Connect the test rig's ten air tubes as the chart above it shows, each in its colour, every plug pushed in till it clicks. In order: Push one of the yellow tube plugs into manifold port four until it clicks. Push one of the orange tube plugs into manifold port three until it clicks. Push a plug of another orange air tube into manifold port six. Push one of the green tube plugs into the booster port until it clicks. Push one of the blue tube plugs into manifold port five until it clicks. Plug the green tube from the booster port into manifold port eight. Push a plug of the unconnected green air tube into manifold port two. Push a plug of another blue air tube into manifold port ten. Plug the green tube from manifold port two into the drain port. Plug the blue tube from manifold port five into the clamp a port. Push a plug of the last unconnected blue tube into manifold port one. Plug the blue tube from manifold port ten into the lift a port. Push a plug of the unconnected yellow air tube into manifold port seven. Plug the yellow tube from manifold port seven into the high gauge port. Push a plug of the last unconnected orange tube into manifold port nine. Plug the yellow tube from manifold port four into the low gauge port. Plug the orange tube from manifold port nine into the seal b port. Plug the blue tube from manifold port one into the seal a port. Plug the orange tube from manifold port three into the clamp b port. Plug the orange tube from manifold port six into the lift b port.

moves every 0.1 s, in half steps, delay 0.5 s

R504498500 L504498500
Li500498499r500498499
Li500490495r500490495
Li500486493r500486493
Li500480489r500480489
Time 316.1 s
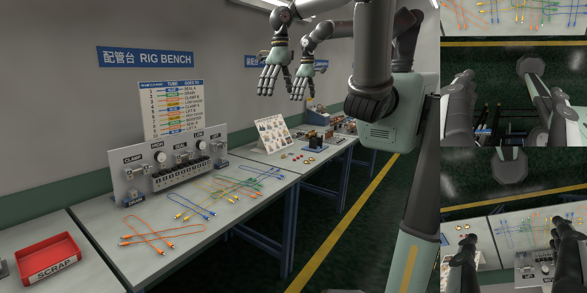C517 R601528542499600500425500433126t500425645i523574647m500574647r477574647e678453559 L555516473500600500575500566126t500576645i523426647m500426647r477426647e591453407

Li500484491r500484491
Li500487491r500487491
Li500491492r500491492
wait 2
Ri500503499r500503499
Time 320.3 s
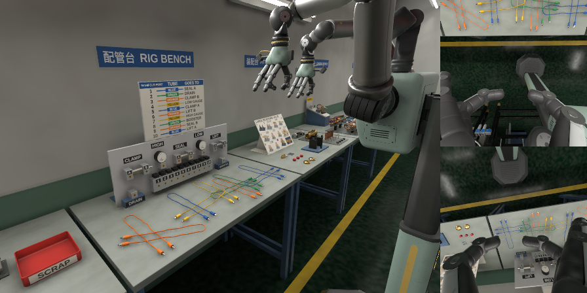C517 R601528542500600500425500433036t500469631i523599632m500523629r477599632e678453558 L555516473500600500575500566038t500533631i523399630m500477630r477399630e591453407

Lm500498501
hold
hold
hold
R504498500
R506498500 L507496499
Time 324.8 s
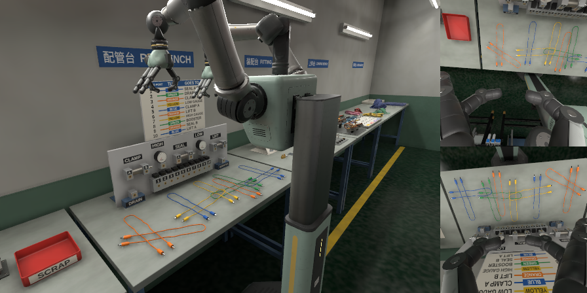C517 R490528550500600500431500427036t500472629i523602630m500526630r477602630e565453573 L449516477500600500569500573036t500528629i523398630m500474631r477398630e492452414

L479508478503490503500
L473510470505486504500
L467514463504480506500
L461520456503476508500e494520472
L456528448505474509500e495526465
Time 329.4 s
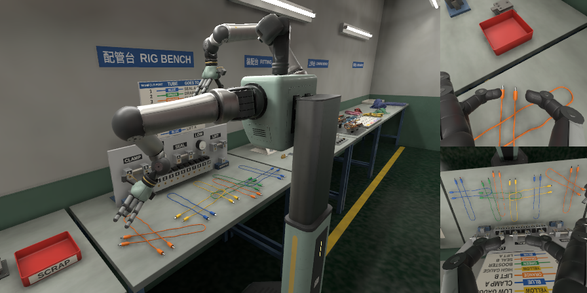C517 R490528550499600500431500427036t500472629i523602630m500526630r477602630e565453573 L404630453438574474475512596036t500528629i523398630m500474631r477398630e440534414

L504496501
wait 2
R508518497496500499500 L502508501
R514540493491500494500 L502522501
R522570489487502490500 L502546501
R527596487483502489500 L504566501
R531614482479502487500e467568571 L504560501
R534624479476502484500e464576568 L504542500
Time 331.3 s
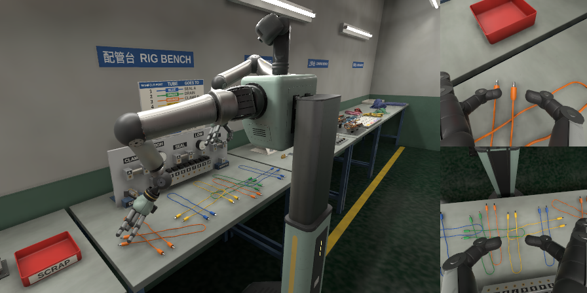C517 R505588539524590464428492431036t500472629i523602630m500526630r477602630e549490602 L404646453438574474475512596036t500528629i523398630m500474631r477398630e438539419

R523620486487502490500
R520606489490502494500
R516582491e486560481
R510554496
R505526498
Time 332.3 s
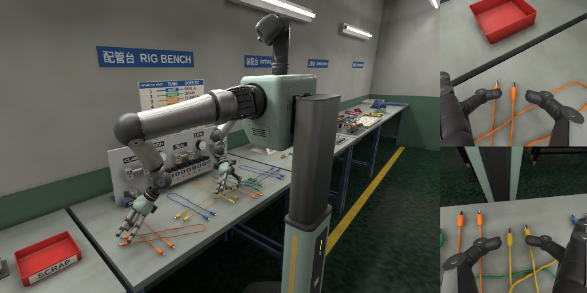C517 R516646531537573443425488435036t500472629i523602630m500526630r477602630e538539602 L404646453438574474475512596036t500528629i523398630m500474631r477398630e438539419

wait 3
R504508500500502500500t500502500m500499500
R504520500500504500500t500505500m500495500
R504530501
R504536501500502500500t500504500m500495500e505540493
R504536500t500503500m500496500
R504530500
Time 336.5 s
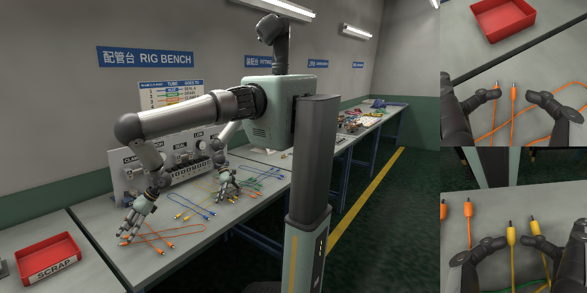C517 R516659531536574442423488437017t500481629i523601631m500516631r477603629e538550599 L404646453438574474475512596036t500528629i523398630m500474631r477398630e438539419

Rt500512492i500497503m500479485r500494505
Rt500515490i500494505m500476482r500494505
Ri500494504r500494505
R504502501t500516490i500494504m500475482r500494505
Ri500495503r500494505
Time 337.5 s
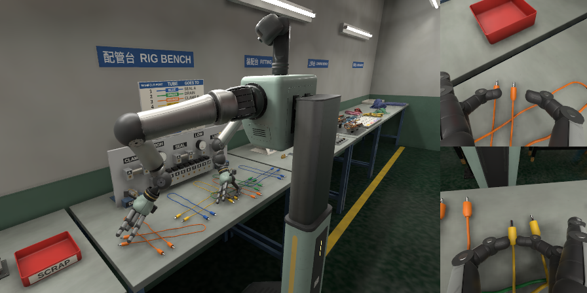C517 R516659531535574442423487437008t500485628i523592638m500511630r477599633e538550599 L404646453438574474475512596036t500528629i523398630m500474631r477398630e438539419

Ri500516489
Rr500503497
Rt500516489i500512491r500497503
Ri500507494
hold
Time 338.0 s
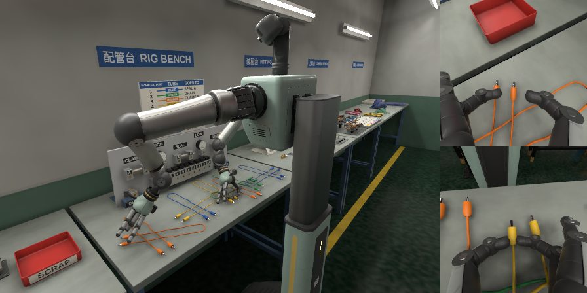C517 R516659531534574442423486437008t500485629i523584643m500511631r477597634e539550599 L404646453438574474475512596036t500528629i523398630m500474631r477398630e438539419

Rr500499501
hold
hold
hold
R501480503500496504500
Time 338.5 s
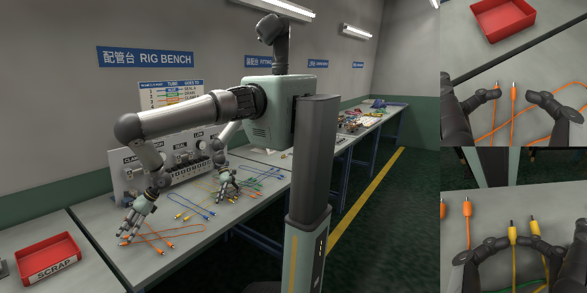C517 R516659531535574442423487437008t500486629i523602630m500511631r477600632e538550599 L404646453438574474475512596036t500528629i523398630m500474631r477398630e438539419

R497456503502490512500
R487436506500476526500r500503497
R480432507501462539500
R472434506502454548500r500503498
R467442506503450546500r500500501e484418491
R462450508505446545500r500499501e476420484
R459460510506446543500r500500499e479428478
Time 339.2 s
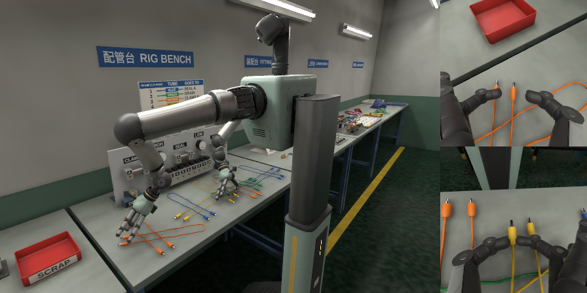C517 R515653531533576444428483433008t500485629i523603628m500511631r477599633e539546601 L404646454438574474475512596036t500528629i523398630m500474631r477398630e438539419

R459466510509444542500e479436472
R459468510511444541500
R458474509513442538500
R458480509516442535500
R456486508520442532500
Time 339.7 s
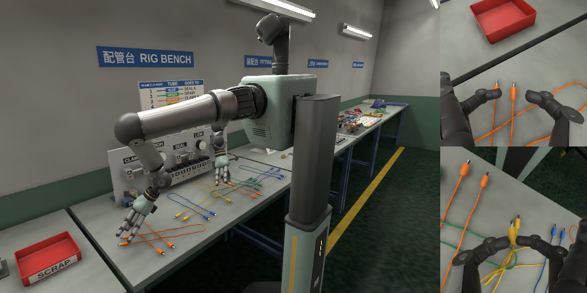C517 R505638534520590460477465409008t500485629i523603628m500511631r477600631e536525601 L404646453438574474475512596036t500528629i523398630m500474631r477398630e438539419

R456488508520440530500
R455492510521440528500e481486467
R457496511524438525500e483510478
R457500511528438522500e481528482
R454504512529440520500e483534484
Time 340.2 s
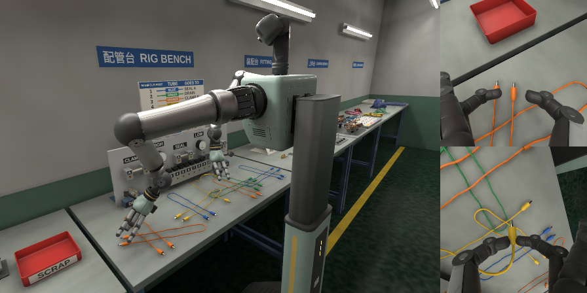C517 R493631537503598479539479410008t500485629i523603628m500511631r477602629e530510592 L404646453438574474475512596036t500528629i523398630m500474631r477398630e438539419

R454508512532440517500e481540482
R454510512533440515500e481546482
R454514512536440512500e482548480
R456518513537440510500e483552478
R457522515540442508500e484556474
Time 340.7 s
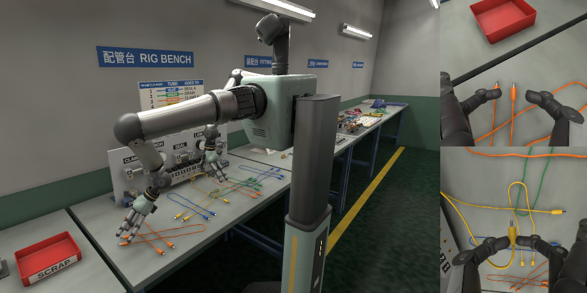C517 R479630540487599499584510446008t500485629i523603628m500511631r477602629e525508584 L404646453438574474475512596036t500528629i523398630m500474631r477398630e438539419

R456524519543442505500e485562472 Le500502500
R453528520544444503500e488566471
R454530523543446500500e492562473
R455532525544450498500e494562472
R456532528542456498500e499564476
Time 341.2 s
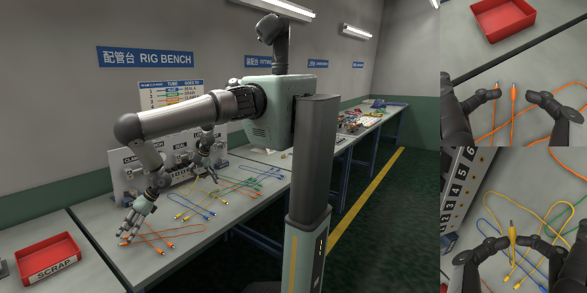C517 R466634544472594519596528505008t500485629i523603628m500511631r477602629e520520579 L404646453438574474475512596036t500528629i523398630m500474631r477398630e438539419

R463528528534466496500e501552481
R466524531525476497500e503538488
R469514529513486499500e505528498
R476508523e509526506
R488500514e506514507
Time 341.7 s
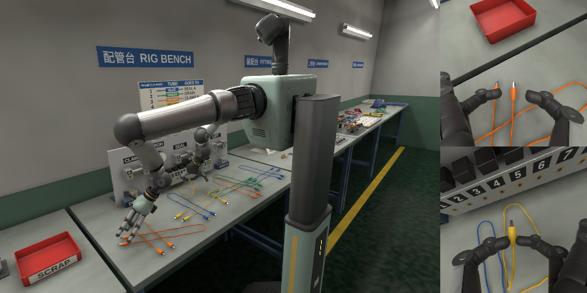C517 R453642551458583538579512560008t500485629i523603628m500511631r477602629e517536572 L404646453438574474475512596036t500528629i523398630m500474631r477398630e438539418

R500500506e502508501
hold
hold
hold
hold
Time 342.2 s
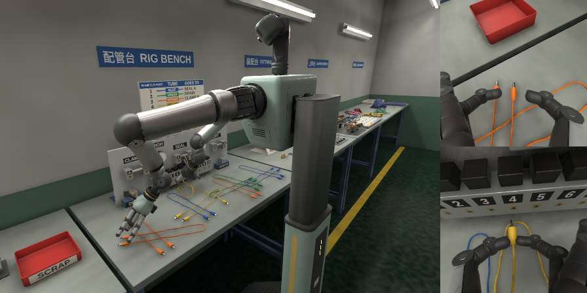C517 R444647559455578544569500572008t500485629i523603628m500511631r477602629e519546571 L404646453438574474475512596036t500528629i523398630m500474631r477398630e438539418

hold
R500496506503500503500
R495494513505502504500e504510501
R495494513503502503500e507516505
R497498512503500503500e507516505
R496498509501500503500e505512504
R497498507e505510504
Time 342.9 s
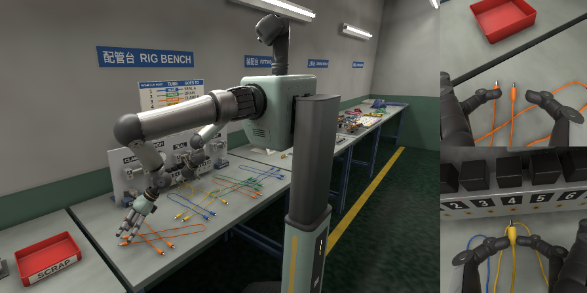C517 R443647559454577544569500572008t500485629i523603628m500511631r477602629e519547571 L404646453438574474475512596036t500528629i523398630m500474631r477398630e438540418

R497498507e505510504
R495498507e504510501
R494498509e502504501
R494496510e499500497
R492496510e499500497
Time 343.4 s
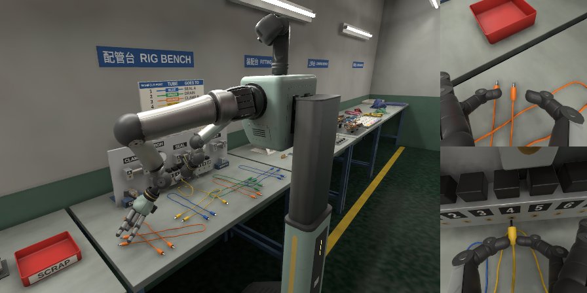C517 R441646562453575546570500571008t500485629i523603628m500511631r477602629e520550573 L404646453438574474475512596036t500528629i523398630m500474631r477398630e438540418

R492496510
R494498509
hold
hold
R499496502t500512492m500480487r500496504
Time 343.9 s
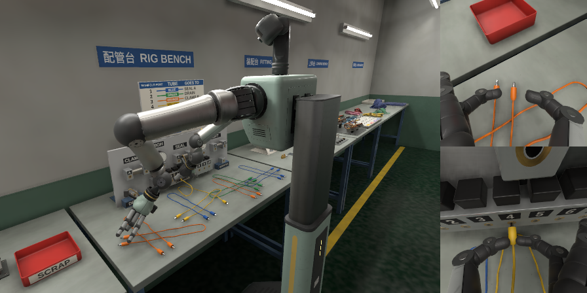C517 R440646564453575546570500571008t500486629i523603628m500511630r477602629e521551574 L404646453438574474475512596036t500528629i523398630m500474631r477398630e438539418

R502494501t500504497m500492496r500499501
R504496500t500499500m500499500r500500499
R507496499m500501500r500502498
R516500493t500499500
R525504493t500499500m500502500
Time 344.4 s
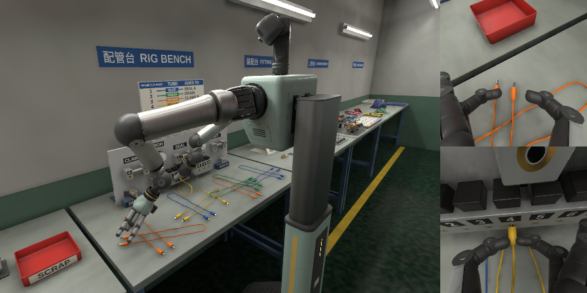C517 R439646564453575546570500571008t500486629i523603628m500511630r477602629e521551574 L404646453438574474475512596036t500528629i523398630m500474631r477398630e438539418

R519504495t500497500m500504500
R509502499t500495500m500505500
hold
Rt500498500
Rt500501500
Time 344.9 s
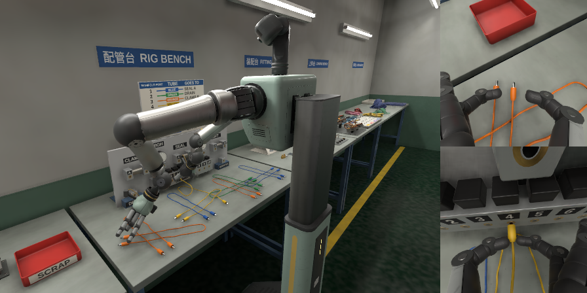C517 R441646563453575546570500571010t500484629i523603628m500511631r477602629e522551575 L404646453438574474475512596036t500528629i523398630m500474631r477398630e438539418

Rt500501500i500499501r500500501
hold
hold
Rt500504500m500496500
Rt500505500m500495500
Rm500495500
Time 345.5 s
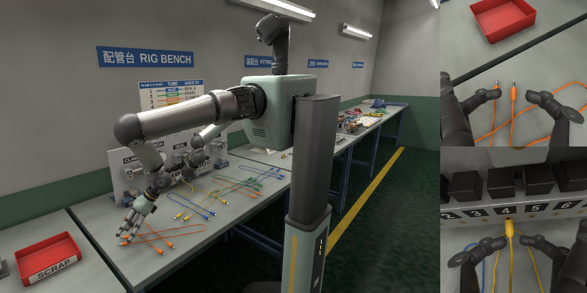C517 R442647563453575546570500571019t500480629i523603628m500516631r477602629e522552575 L404646453438574474475512596036t500528629i523398630m500474631r477398630e438539418

Rt500499500m500495500
Rm500495500
Rm500495500
Rm500495500
Rt500502499m500497498
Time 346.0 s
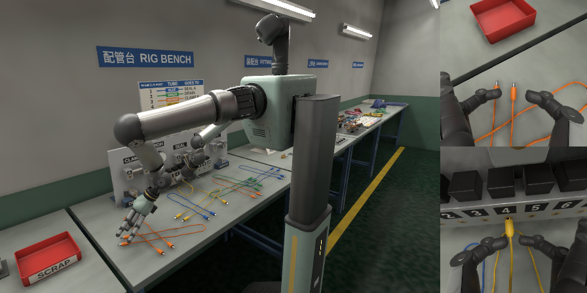C517 R442647563453575546570500571014t500483629i523602629m500514631r477603629e522552575 L404646453438574474475512596036t500528629i523398630m500474631r477398630e438539418

Rt500509496i500496503m500490493r500498502
Rt500504500i500501500m500498500r500500499
Rt500503499i500501500m500496499r500500499
Rt500509495i500497502m500487492r500498501
R504498501t500515491i500494505m500479484r500496503
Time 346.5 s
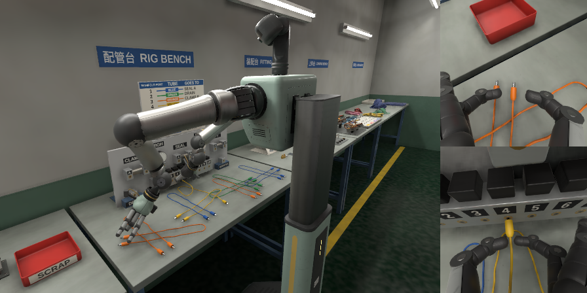C517 R442647563453575546570500571007t500482629i523602629m500507631r477602629e522552575 L404646453438574474475512596036t500528629i523398630m500474631r477398630e438539418

Rt500513493i500492507m500483488r500495504
R503500503t500515492i500494505m500482486r500495503
R502502505t500516490i500496503m500480484r500497502
R499504508t500518489m500477481r500498501
R495502513i500497502
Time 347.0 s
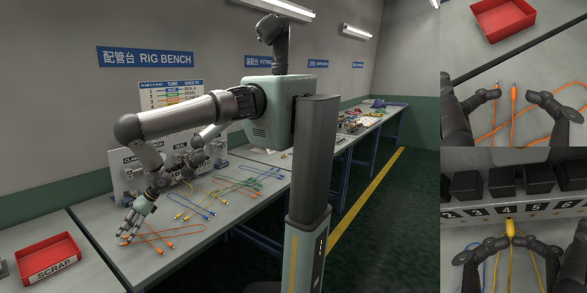C517 R442647563453575546570500572000t500485628i523603629m500503629r477598633e522552575 L404646453438574474475512596036t500528629i523398630m500474631r477398630e438539418

R491498518r500502499
R488496523
R488496525i500499500
R485498526i500499501
R488498523i500498501
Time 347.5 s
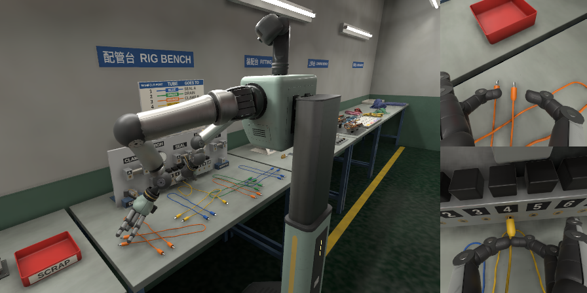C517 R442648563452575546570501572000t500487628i523591639m500502629r477587641e522552575 L404646453438574474475512596036t500528629i523398630m500474631r477398630e438539418

Ri500496502
Ri500498501m500477482
Ri500497501
Ri500497502
L502504501t500496500m500504500
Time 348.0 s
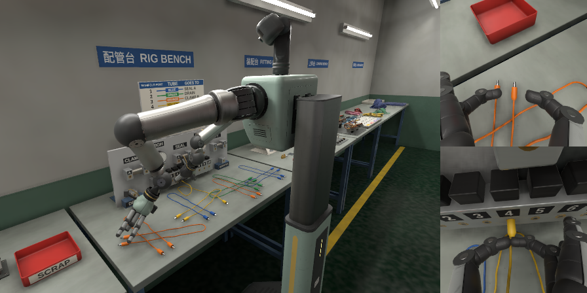C517 R441648563452575545569501572000t500487628i523588640m500502629r477588641e522552574 L404646453438574474475512596036t500528629i523398630m500474631r477398630e438540419

Ri500496502 L505512498t500495500m500505500
R490498524i500499500 L506522496m500505500
L505532498500498500500t500496500m500505500
Ri500499500 L502532501
L502530501t500498500
Ri500497501 L501520503t500502500
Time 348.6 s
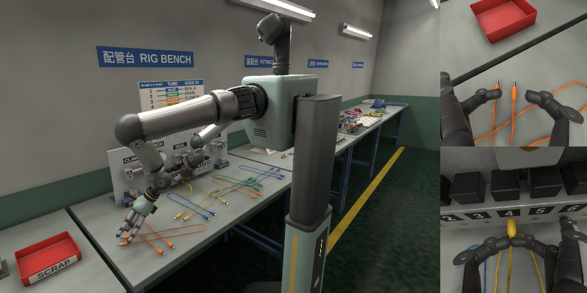C517 R441648563452575545569501572000t500487628i523583643m500502629r477588640e522552575 L404647453438574474475512596033t500526629i523398630m500475631r477398630e438540419

L501508503t500498498i500502501m500506497r500502501
Lt500499500i500500499m500501500r500500499
L502498501t500498499i500499499m500502499r500499499
Lt500498500m500498501
L501500503
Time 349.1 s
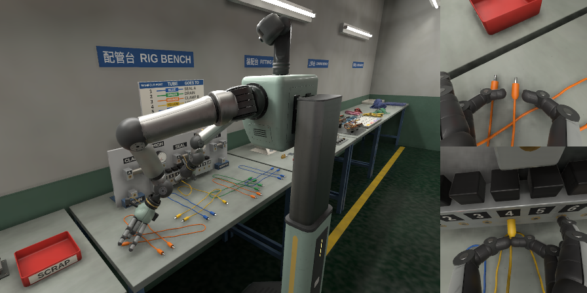C517 R440648563452575545569501572000t500487628i523580644m500502629r477588640e522552575 L405655452438574474474512596023t500522629i523398630m500481631r477398630e437543422

L501506503m500498501
L501510503
L501510503
L503508503
L504508501
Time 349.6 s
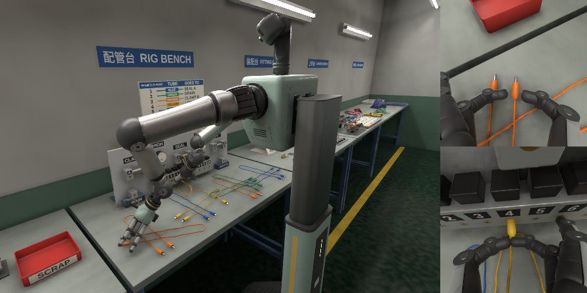C517 R440648563452575545569501572000t500487628i523578645m500502629r477588640e522552575 L405656452438574474474512596020t500521628i523397629m500483630r477397629e437543422

L502508501
L500508500
R501500503500500500500 L502498501t500501501
hold
Ri500499500 Lt500501502
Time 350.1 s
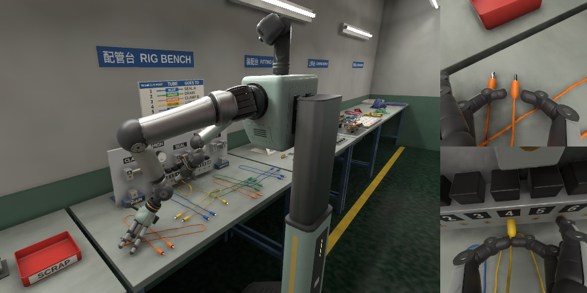C517 R440648563452575545569501572000t500487628i523578645m500502628r477588640e522552574 L405658452438574474474512596021t500520628i523397629m500482631r477397629e437545423

Rm500476481 Lt500502502
R500498504
Lt500502502
Lt500499501m500502500
Lt500495501m500505500
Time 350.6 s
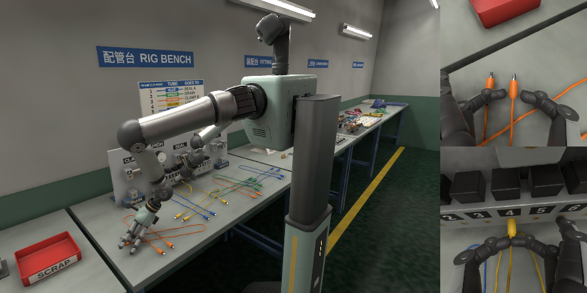C517 R440648563452576545569501572000t500488629i523578645m500502629r477588640e522552575 L404659453438574474474512596020t500519628i523397629m500482631r477397629e437545423

L501500498498502499500t500495500
L501502498m500505500
L503502499t500497500m500505500
Lt500497500m500505500
Lt500500499m500504497
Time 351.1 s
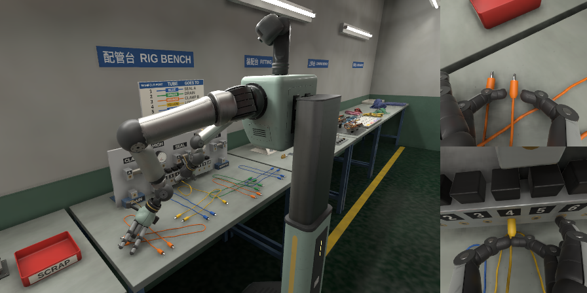C517 R441648563452576545569501572000t500487629i523577645m500502629r477588640e522552575 L405659453438574474474512596020t500520629i523397629m500482631r477397629e437545423

L503502499t500493496i500505504m500514491r500505504
Lt500488491i500506505m500522483r500506505
L504502500t500485490i500506505m500523482r500506505
Lt500484490i500506505m500525482r500506505
Li500506505r500506505
